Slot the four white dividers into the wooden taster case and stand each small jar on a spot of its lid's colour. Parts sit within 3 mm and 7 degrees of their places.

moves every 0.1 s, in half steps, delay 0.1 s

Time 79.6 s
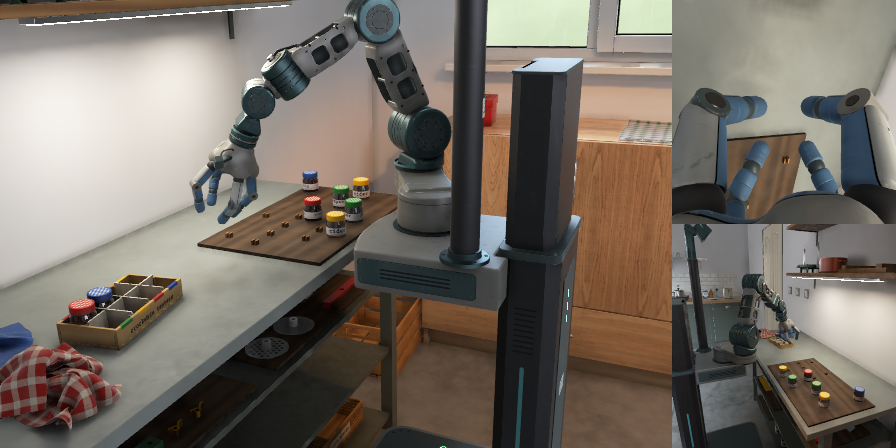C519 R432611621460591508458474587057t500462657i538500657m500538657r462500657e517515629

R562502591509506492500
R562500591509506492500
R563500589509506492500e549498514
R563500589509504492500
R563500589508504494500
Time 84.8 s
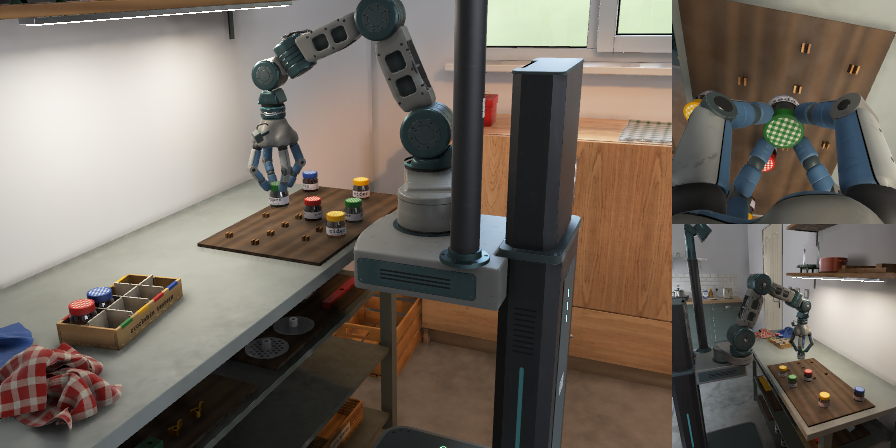C519 R458610661501600500454500589038t500471656i528500656m500528656r471500656e520515644

R436500413
R437500411
R435500411498498501500
R435500411
R436498413
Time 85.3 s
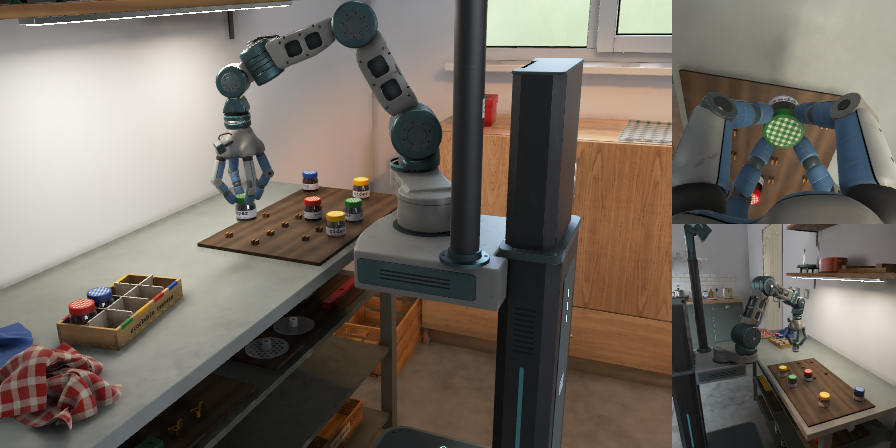C519 R440610637501600500454501589038t500471656i528500656m500528656r471500656e506518637

R433500412501498502500
R433500412
R435500411e438528458
R436500413
R436500413498498501500
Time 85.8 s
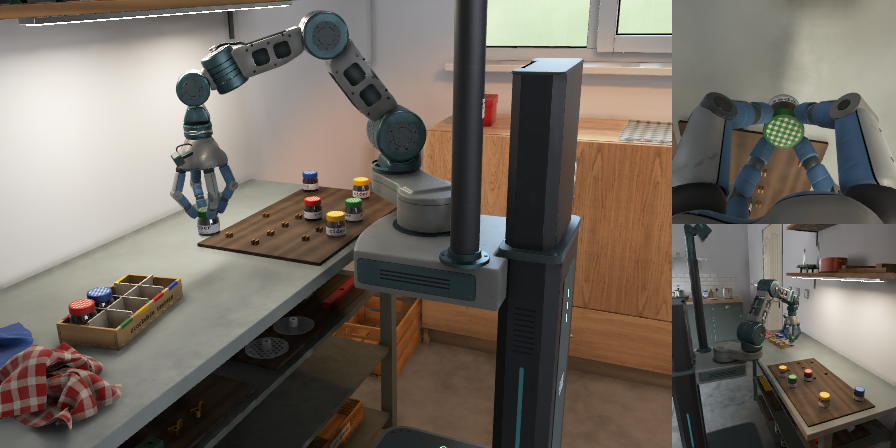C519 R423610613501600501453500588038t500471656i528500656m500528656r471500656e489523626

R435500411
R435500411
R436498413
R436500413
R436502413500498500500
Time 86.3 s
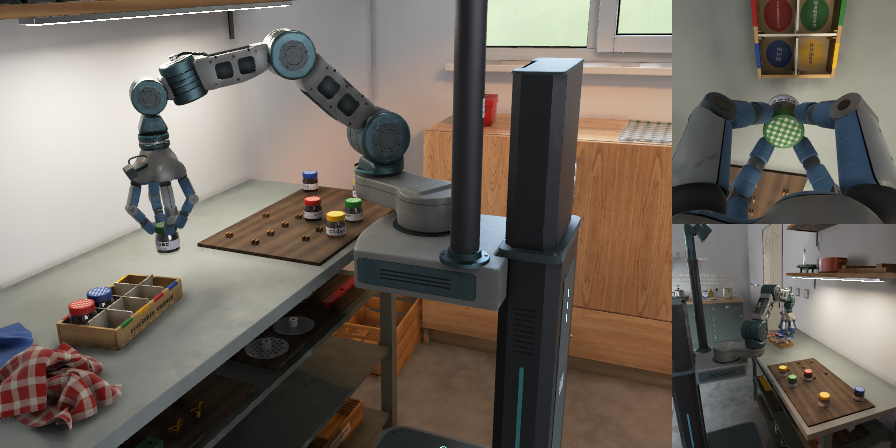C519 R406610589501600500452500588038t500471656i528500656m500528656r471500656e472531612

R436504413e436546434
R438508419i481499492r519499491e443548436
R454510437e459538449
R469508458
R484504482
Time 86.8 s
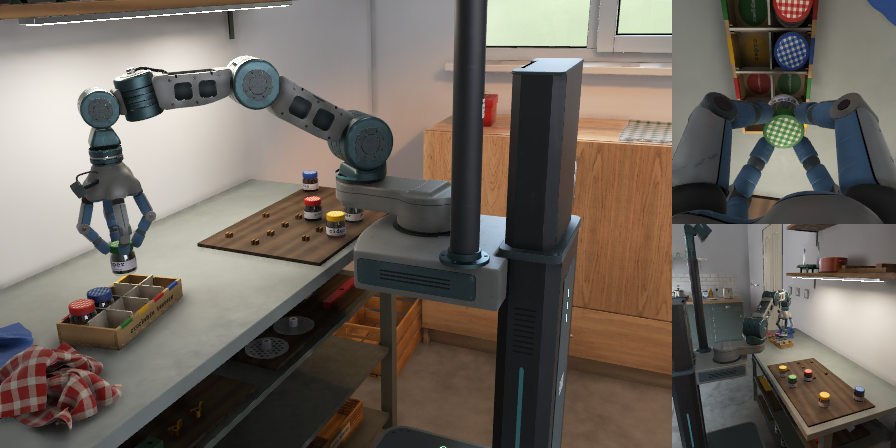C519 R390612567502600500451501587038t500471656i528500656m500528656r471500656e455542595

hold
R500498500
hold
R500502500
R501514502500500503500
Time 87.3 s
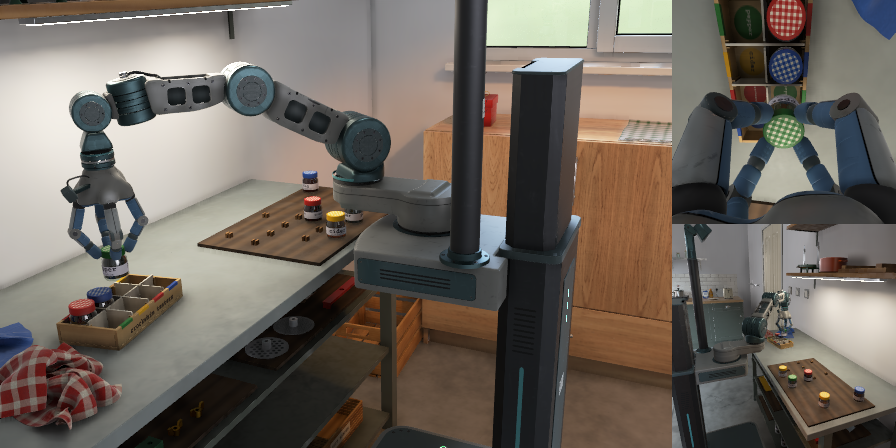C519 R388613565501600500451500587038t500471656i528500656m500528656r471500656e454544593

R500528503
R500538500500500503500
R499544498
R500548500
R500546503
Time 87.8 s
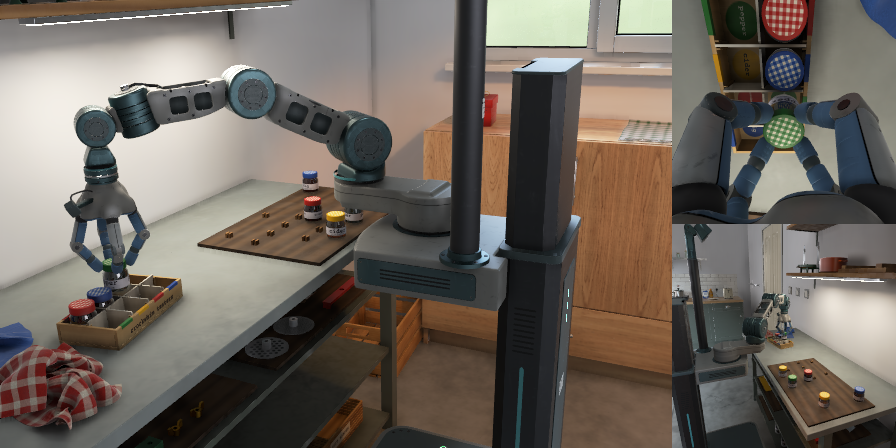C519 R388621565500600500451500587038t500471656i528500656m500528656r471500656e454545593

R501536502i481499491r519499491
R502526499t500508497i486499494m500485494r515499494
R500512500t500503499i495500498m500495498r505500498
R500504500t500499500i501500500m500501500r499500500
Rt500497500i503500500m500503500r497500500
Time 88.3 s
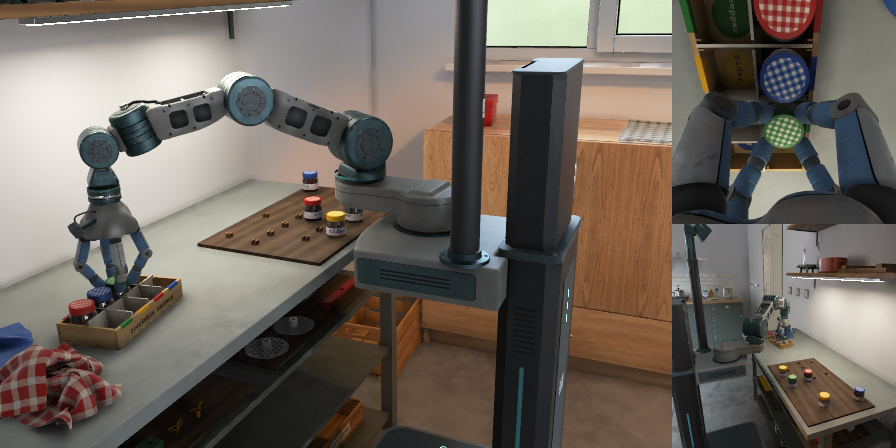C519 R388629565499600500451500587039t500471656i529500656m500529657r471500656e453548593

Rt500497500i503500500m500503500r497500500
hold
Ri502500500m500502500
Rt500498500i503500500m500503500r498500500
Rt500498501i503500501r497500501
Rt500497501i503500501m500503501
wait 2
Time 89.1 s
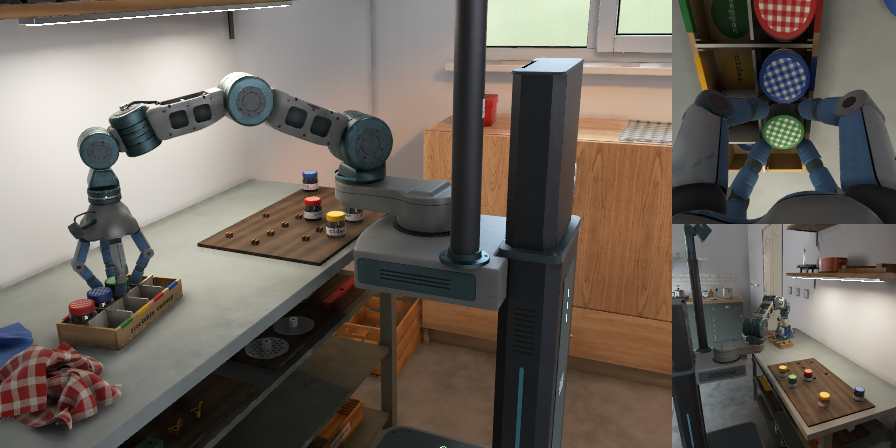C519 R388630565499600500451500587051t500465657i535500657m500535657r465500657e453548593

R501476502
R504452505500500503500t500498500i503500500m500502500r497500500e512484508
R517432523498506510500
R533430545496512517500i502500500
R552446566494516524500
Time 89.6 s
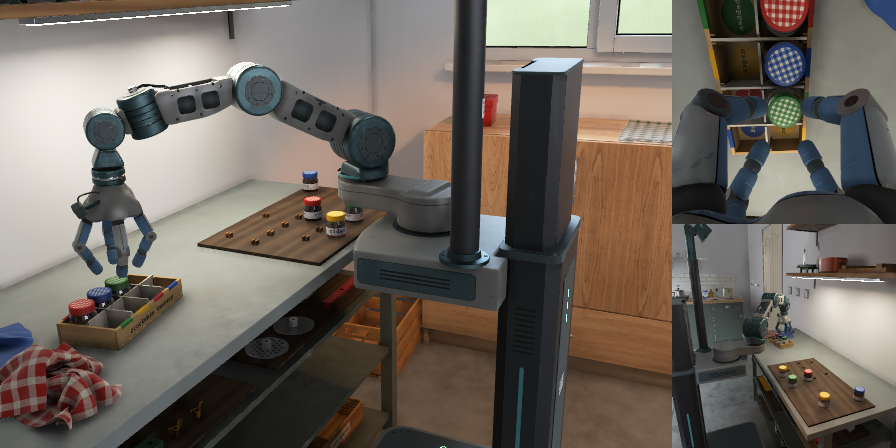C519 R390619568494600499454498589056t500463657i538500657m500537658r463500657e457544596

R562472576493518529500
R566486583495518531500
R568490586498518531500
R568492586499520527500
R570494588501520523500
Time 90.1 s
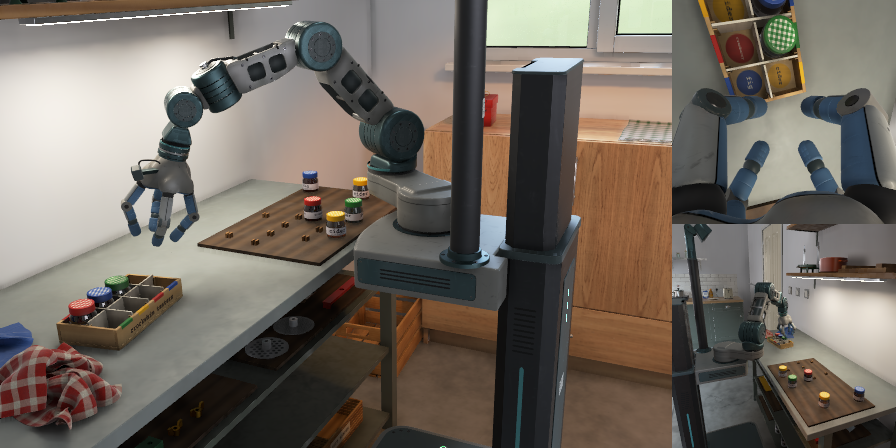C519 R405612590467594498471492595056t500462657i538500657m500538658r462500657e486526615

R568496589501520517500
R568496589500522513500
R568498589502524509500
R568500589503524503500e569486525
R565500589503524500500
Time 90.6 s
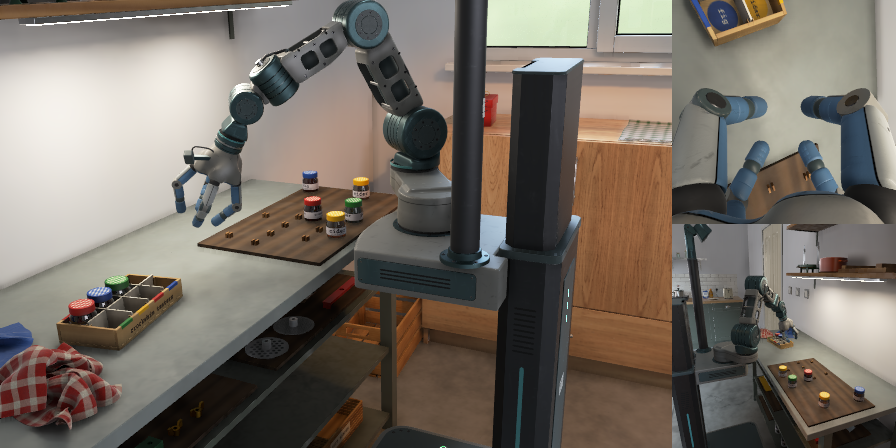C519 R423611614454589507492488599056t500462657i538500657m500538658r462500657e510517626

R567500590502524499500
R564500587502524499500
R564500587500526497500
R565500589500526497500
R567500590502526499500
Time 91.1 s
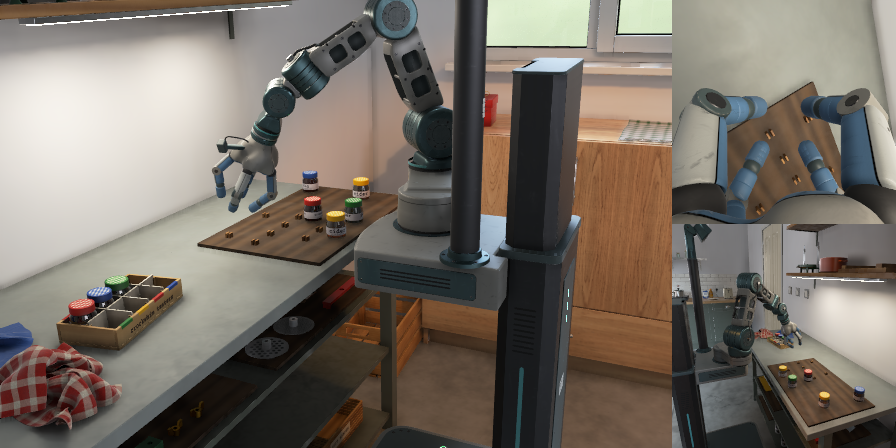C519 R441611638457589518515488598056t500462657i538500657m500538658r462500657e526514632

R567500590502526499500
R565500589502524499500
R565500589500524497500
R565500589500526497500
R565500589502526499500
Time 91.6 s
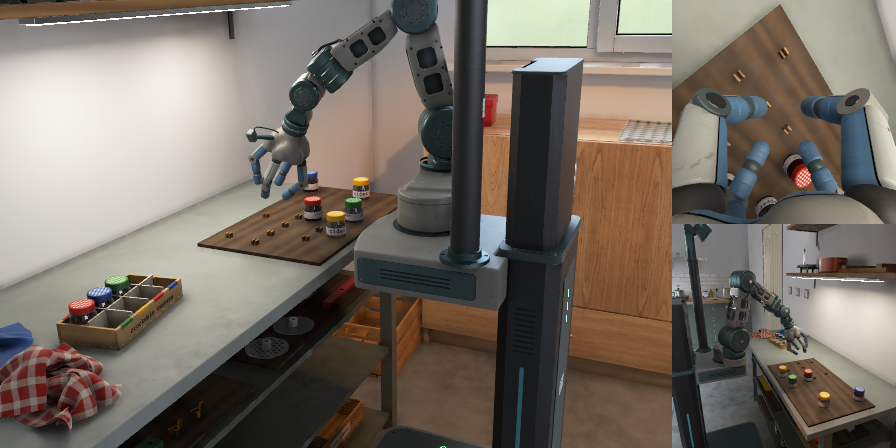C519 R458611663464589527537487592056t500462657i538500657m500538658r462500657e539511636

R565500589502524499500
R565500589502524499500
R565502589500526497500
R564502590499526496500
R564504590496526495500
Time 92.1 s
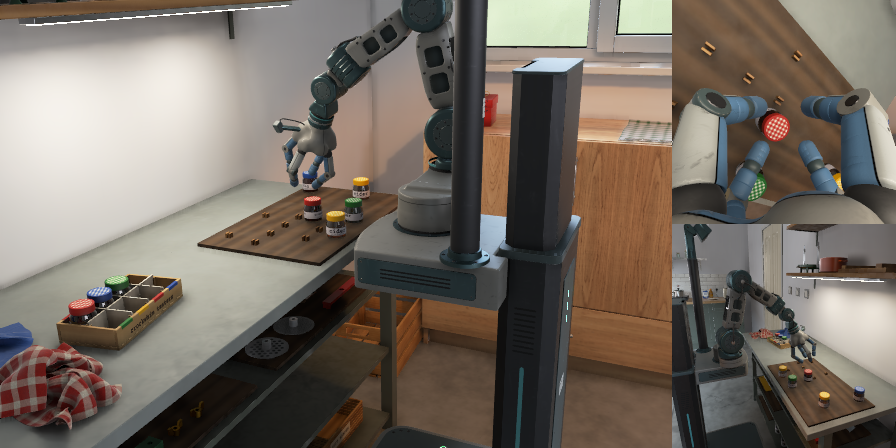C519 R476611687472590535557486581056t500462657i538500657m500538658r462500657e546511639

R564506590492526494500e502514527
R564508590485528492500
R565512589481528490500
R560516588478526490500
R556518584475526490500
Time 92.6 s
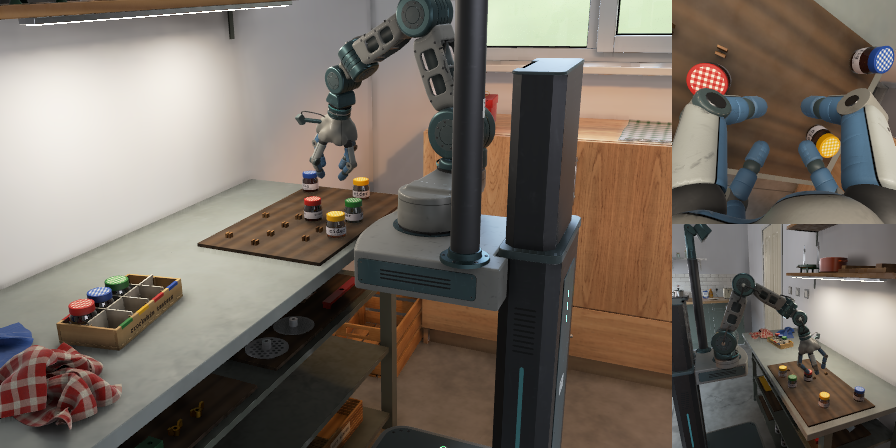C519 R494614711487595528574490566056t500462657i538500657m500538658r462500657e546514648

R556516581474524491500
R555518579472522492500
R554518575474522494500
R544514560479516494500e495544568
R529510541486512496500
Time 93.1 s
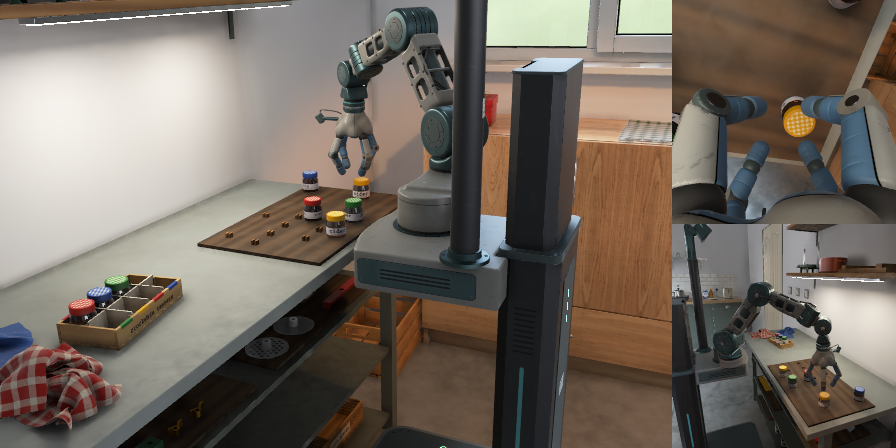C519 R508619732499600505586499550056t500462657i538500657m500538658r462500657e541523669

R514504520493506498500
R502502506
R500500500
hold
R500502500
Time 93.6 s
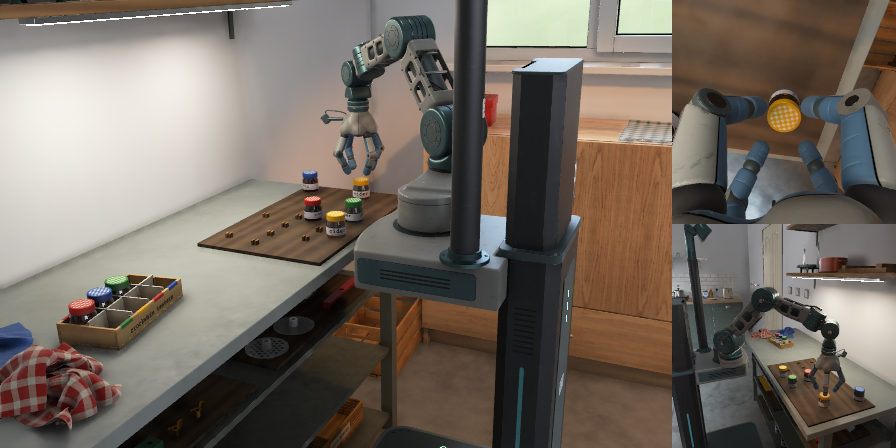C519 R511620736500600500588500547056t500462657i538500657m500538658r462500657e540528675

R502510499
R504520499500502500500
R504528499
R503532500t500506500i494500500m500494500r506500500
R500530500t500504500i497500500m500497500r503500500
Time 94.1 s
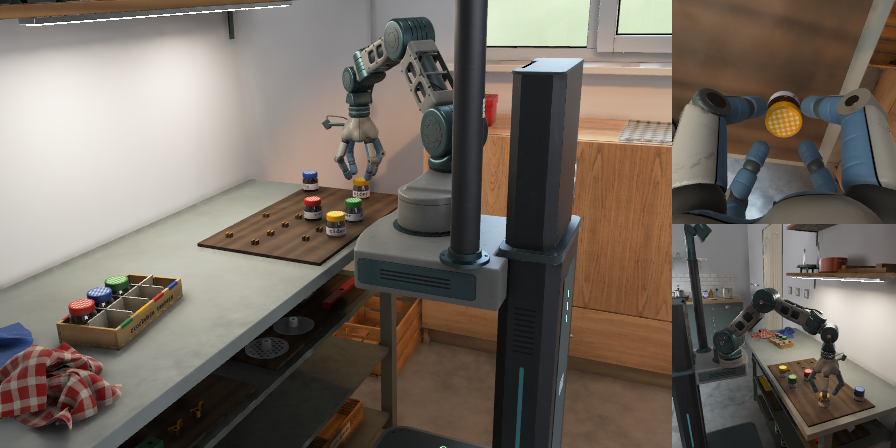C519 R512624736500600500589500547056t500463657i538500657m500538658r462500657e540529676

R500524500t500504499i492500498m500492498r507500498
R500514500t500504500i496500500m500495500r504500500
Rt500504500i496500500
Ri497500501m500497501r502500501
Rt500499500i496500500m500501500r504500500
Ri501500500
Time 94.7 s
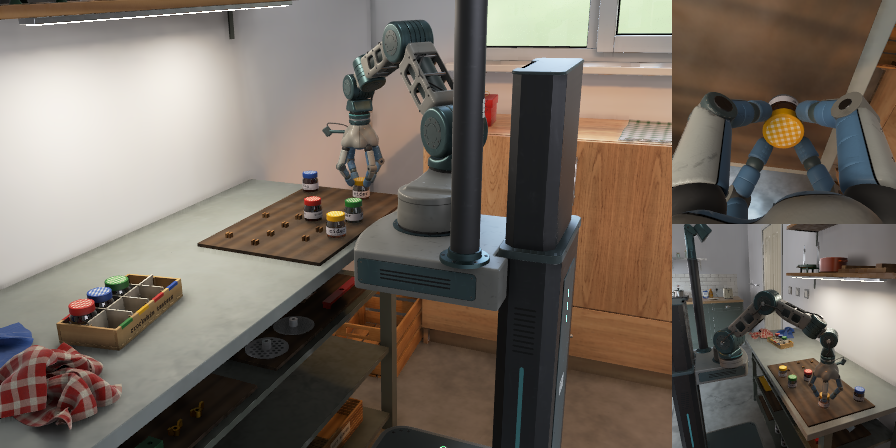C519 R512629736500600500588500547042t500469657i530500658m500530658r469500657e540530678

Rt500504499i494500498m500493498r505500498
R500496500t500511496i485500494m500484494r514500494
R499478498t500516494i477500490m500476490r522500490
R496454495i477500490r522500490
R487432482
R473420465
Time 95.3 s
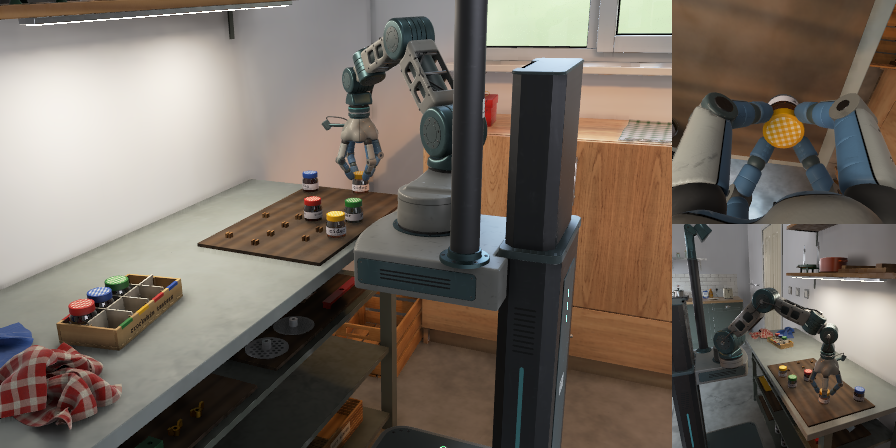C519 R511622735500600500589500546038t500471657i529500657m500528657r471500657e540528676

R453434442
R441458424e492472451
R434480417e489480454
R436492416
R432500414
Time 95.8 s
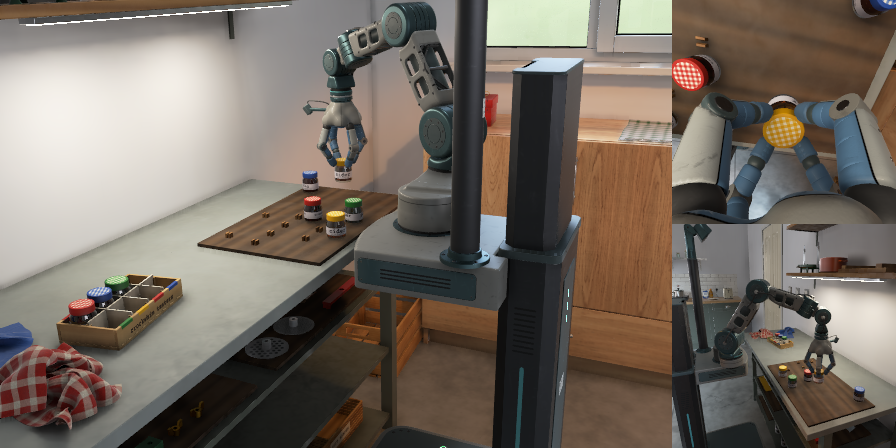C519 R498610717500600501589500546038t500471657i529500657m500528657r471500657e539520664

R432500414
R433498412
R432498414500498500500
R432500414
R432500414
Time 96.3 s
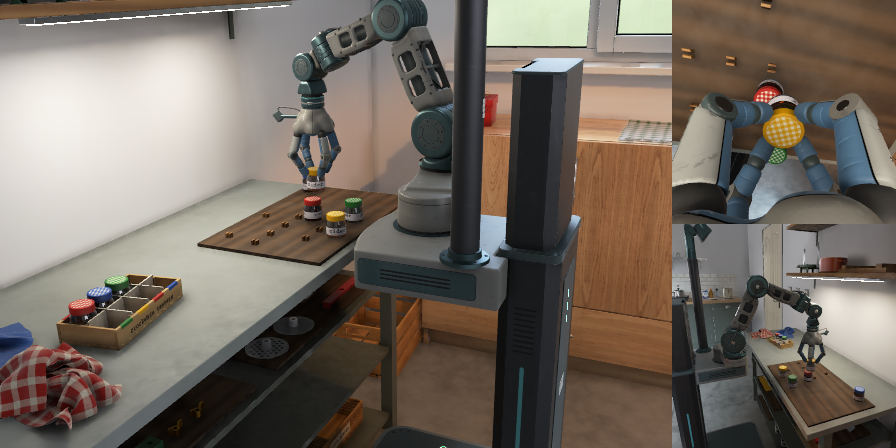C519 R480610694500600501588499547038t500471657i529500657m500528657r471500657e533516654

R433500415
R433500415e472504479
R432498414
R434498414
R432500414
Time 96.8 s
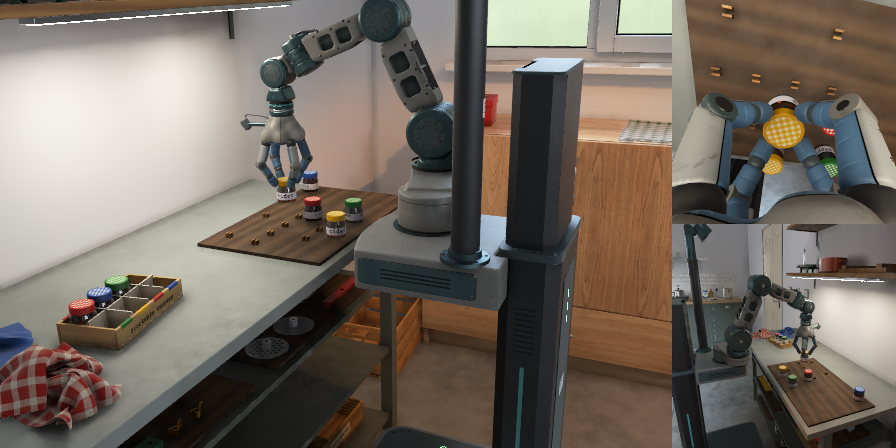C519 R462610670500600501588499547038t500471657i529500657m500528657r471500657e525516647

R433500412498498501500
R434498414
R432500414
R432500414
R432500414
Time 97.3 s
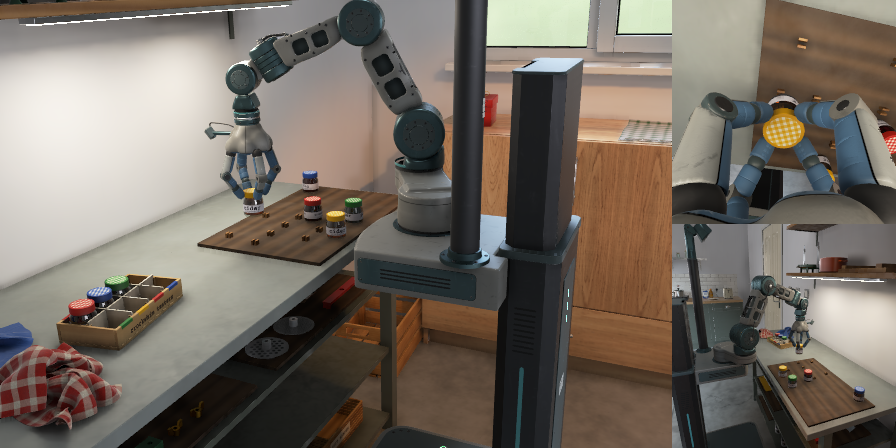C519 R444610647500600500588500548038t500471657i529500657m500528657r471500657e512517641

R434500414
R433498415e441522468
R433498415
R434500414
R432500414i478500489m499478489r520500491
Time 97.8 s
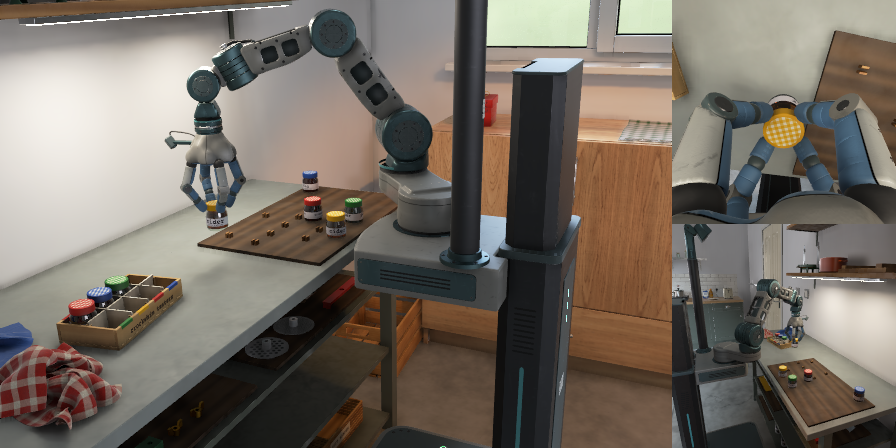C519 R426610623500600500588500548038t500471657i529500657m500528657r471500657e495521632

R432500414
R433500415
R433500412500498500500
R433500412e435536448
R433500415
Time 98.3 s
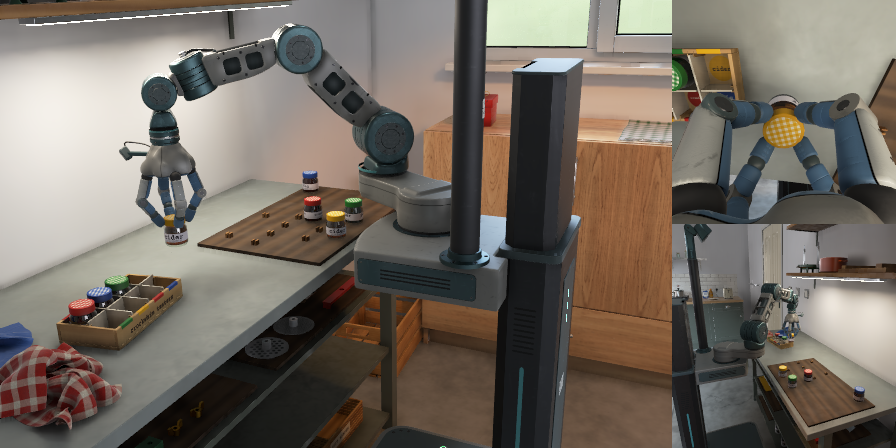C519 R408610600501600500587499548038t500471657i528500657m500528657r471500657e477528619

R435504418
R438508421
R451510437
R468508459
R484504482
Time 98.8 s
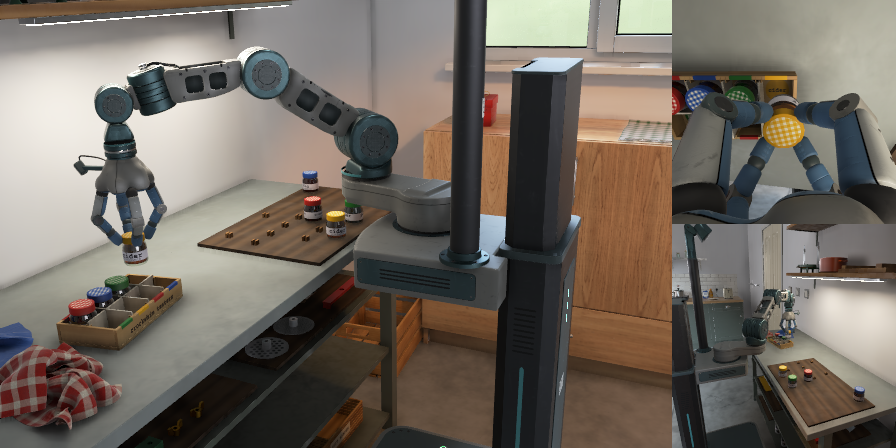C519 R393612580501600500587499549038t500471657i528500657m500528657r471500657e461538605

R495500494
hold
hold
R501514502498500501500
R503530500
R501542502m499478489
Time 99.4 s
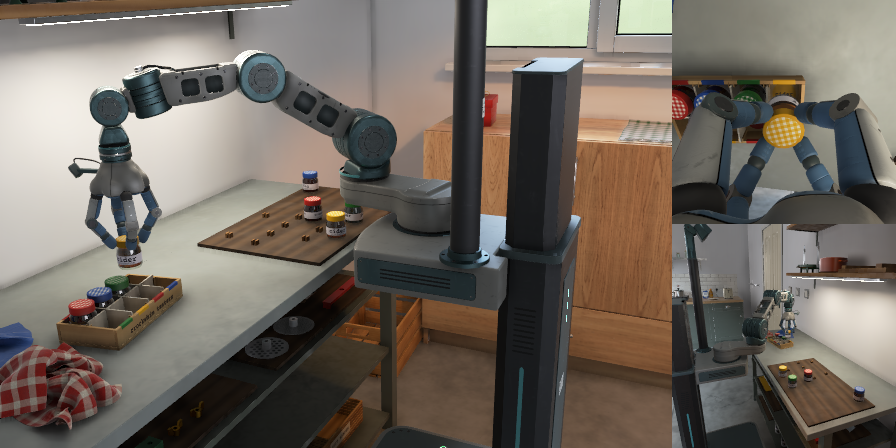C519 R391614578500600500587500548038t500471657i528500657m500528657r471500657e459539603

R501546502m499478489e497518503
R501548502m499478489e497522503
R501546502m499478489
R500536500m499478489
R500526500t500511496i483500493m499483493r516500494
